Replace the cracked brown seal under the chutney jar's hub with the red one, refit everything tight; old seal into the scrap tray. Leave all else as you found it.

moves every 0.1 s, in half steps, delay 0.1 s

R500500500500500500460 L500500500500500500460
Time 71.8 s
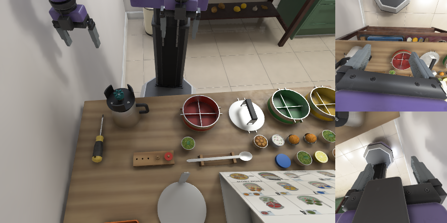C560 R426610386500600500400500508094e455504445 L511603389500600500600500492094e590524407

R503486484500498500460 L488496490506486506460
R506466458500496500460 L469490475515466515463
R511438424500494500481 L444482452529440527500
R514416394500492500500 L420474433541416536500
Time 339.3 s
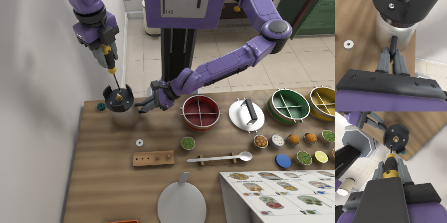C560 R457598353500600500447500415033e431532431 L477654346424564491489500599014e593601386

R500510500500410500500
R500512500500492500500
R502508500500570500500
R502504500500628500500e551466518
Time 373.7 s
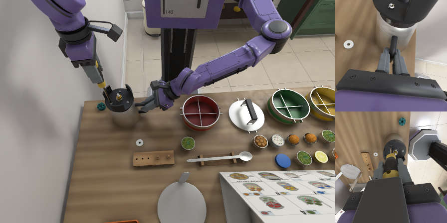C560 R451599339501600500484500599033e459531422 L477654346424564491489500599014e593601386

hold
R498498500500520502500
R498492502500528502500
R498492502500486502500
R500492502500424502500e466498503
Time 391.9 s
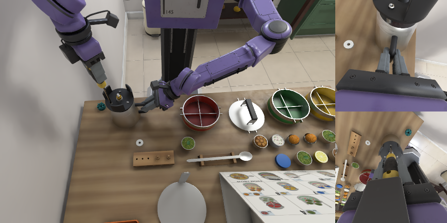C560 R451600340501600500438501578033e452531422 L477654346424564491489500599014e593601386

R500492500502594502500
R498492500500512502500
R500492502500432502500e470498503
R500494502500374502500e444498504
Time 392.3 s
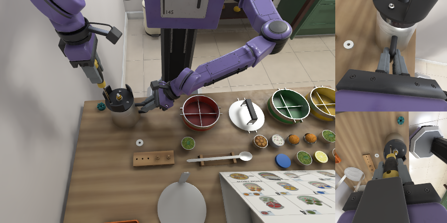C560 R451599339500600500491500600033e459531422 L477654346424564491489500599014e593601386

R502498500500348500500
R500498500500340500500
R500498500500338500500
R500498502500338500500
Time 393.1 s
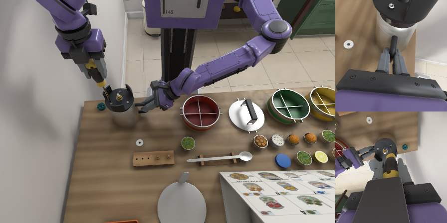C560 R451599340500600500401500484033e439534422 L477654346424564491489500599014e593601386

R498498500500338500500
R500498498500338500500
R500500498500342500500
R500506498500368498500e452540486
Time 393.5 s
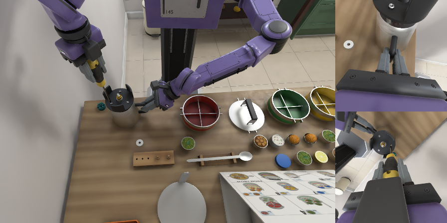C560 R450599340500600500451500413033e429539420 L477654346424564491489500599014e593601386

R500512498498408498500
R500512500498482500500
R500508502500552500500
R502504502500602500500
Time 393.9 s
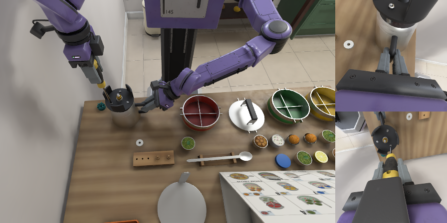C560 R450600339500600500507500400033e423544419 L477654346424564491489500599014e593601386

R502504502502626500500
R502504500502632500500e544470510
R502504500502634498500
R500504500502634498500
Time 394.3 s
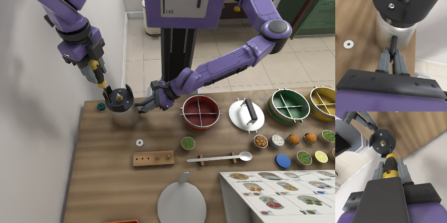C560 R450600340500600500450499413033e428539420 L477654346424564491489500599014e593601386

R500504500500630498500
R500504500500596500500
hold
R500504498500524500500
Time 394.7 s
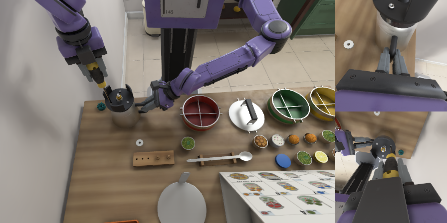C560 R450600340500600500407500463033e436535422 L477654346424564491489500599014e593601386

hold
R500504498500506500500
hold
hold
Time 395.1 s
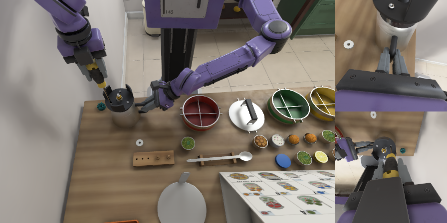C560 R450600340500600500404500472033e437535422 L477654346424564491489500599014e593601386

R500504498500542500500
R500504498500580500500
R500504498500612500500
R500504498500618500500
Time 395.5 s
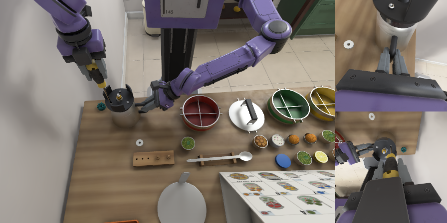C560 R451600339500600500401500487033e439534422 L477654346424564491489500599014e593601386

R500504498500590500500
R498504498498556500500
hold
hold
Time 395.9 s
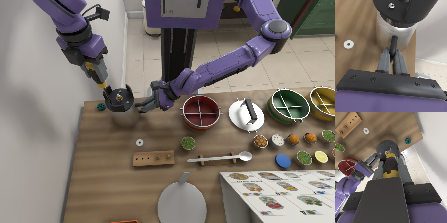C560 R451600339500600501407500536033e446532422 L477654346424564491489500599014e593601386

hold
hold
R498504498498494500500e490502500 L500500502500498500526
R498500498498482500500 L504498502
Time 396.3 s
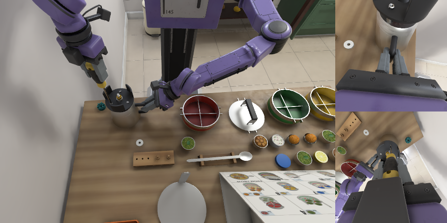C560 R451600339500600500408500538033e446532422 L477654346424564491489500599014e593601386

R498492498498480500500 L522482503
R498478498 L544460504
R500452498500488502500 L560434506500502506500
R506430502498484502500 L560412510499504516500
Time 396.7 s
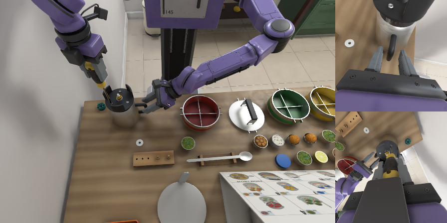C560 R450600339501600501405501530033e444533422 L480652346424564491488500599040e596599386

R523424515500478502500 L534392511501508532500
R545434526500474500500 L502374510500512548500
R569458539500474500500 L474356507500516564500
R586478547500474500500 L460344507499518574500
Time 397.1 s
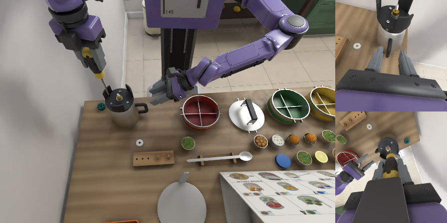C560 R453589341500600500402500520033e445531424 L486637348416554493491499600040e607600389

R584492547500478500500 L456344504497516576500
R573498541500482500500 L452356506497514572500
R547500528 L440390504498510556500
L424428503501508538500
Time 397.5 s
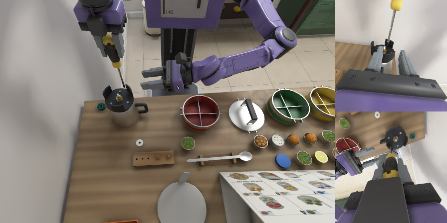C560 R466586348499600499400499507033e449528430 L480612349402518501501499600040e605613391

R506500504502498498500 L418464503501504522500
L424484503
L450496504
hold
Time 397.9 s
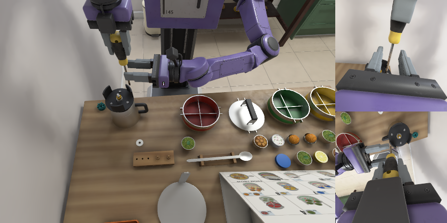C560 R469586349500600500400500505033e449527431 L468603349400501505505499600040e593619390

L492500502
hold
hold
hold
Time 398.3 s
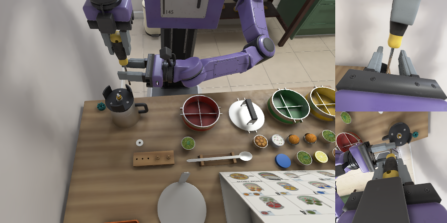C560 R469586349500600500400500505033e449527431 L465603350400500505505499600040e590619390

hold
L502500500500500500460
hold
hold
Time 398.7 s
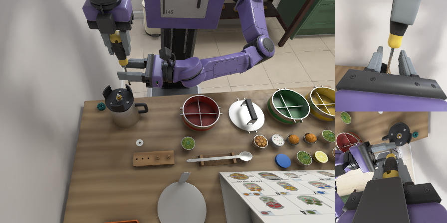C560 R469586349500600500400500505033e449527431 L464603350400500505505499600038e590619390

hold
hold
hold
R500500500498500500517
hold
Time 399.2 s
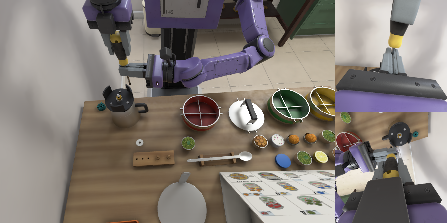C560 R469586349500600501400500505033e449527431 L465603349400500505505499600005e590619390

hold
hold
R500500490494500502500 L500498502514500499500
R501498472484500501500 L500496502538500497500e508480494
